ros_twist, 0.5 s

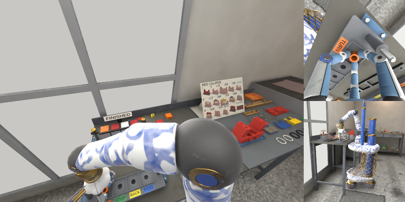R 204 334 903, -1 0 -100, 93 36 -1, 23, tips 0 -20 146, 17 9 146, -17 10 145. Base. Head -4 34. Camera 28 146 1465, 83 -5 -56, -6 -100 0

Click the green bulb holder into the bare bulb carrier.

twist: {linear: {x: 0.051, y: -0.064, z: 0.061}, angular: {x: 0.00, y: 0.00, z: -0.02}}
gripper: {position: 0.043}
thumb: {thumb_x: 0.000, thumb_y: -0.022, thumb_z: 0.003}
index: {index_x: 0.020, index_y: 0.014, index_z: 0.001}
middle: {middle_x: -0.018, middle_y: 0.008, middle_z: 0.003}
cmd_vel: {linear: {x: 0.000, y: 0.000}, angular: {z: 0.000}}
head: {pan: 0.00, tilt: 0.00}
